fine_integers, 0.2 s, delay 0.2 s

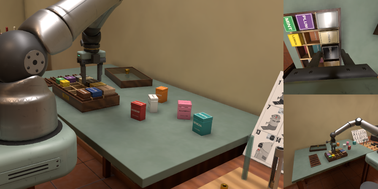R 435 462 76, 0 1 -100, 100 4 0, 62. Base. Camera -112 -650 411, 56 77 -31, 81 -58 4
43502,46218,7601,-21740,-22601,-24,6220,0,0,0

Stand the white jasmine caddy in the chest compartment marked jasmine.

45713,41358,10469,-22739,-21718,-7,4420,-1,22,0
